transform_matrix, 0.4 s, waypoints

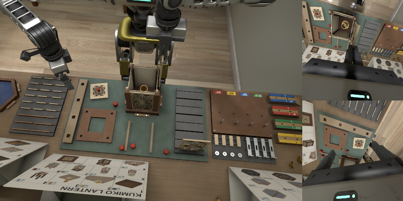R 406 -263 1083, 0 0 -100, -87 -50 0, 110. L 372 98 1220, 1 0 -100, 0 100 0, 4. Base. Camera 822 78 1746, -45 -1 -89, -8 100 3
right matrix: 0.499 -0.867 -0.002 0.406 -0.867 -0.499 -0.003 -0.263 0.002 0.003 -1.000 1.083; gripper: 0.110
left matrix: -1.000 0.002 0.013 0.372 0.002 1.000 -0.004 0.098 -0.013 -0.004 -1.000 1.220; gripper: 0.004
base: 0.000 0.000 0.000

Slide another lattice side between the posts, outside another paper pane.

right matrix: 0.499 -0.867 -0.001 0.407 -0.867 -0.499 -0.003 -0.263 0.002 0.003 -1.000 1.083
left matrix: -1.000 0.005 0.012 0.373 0.005 1.000 -0.005 0.097 -0.012 -0.005 -1.000 1.196; gripper: 0.000
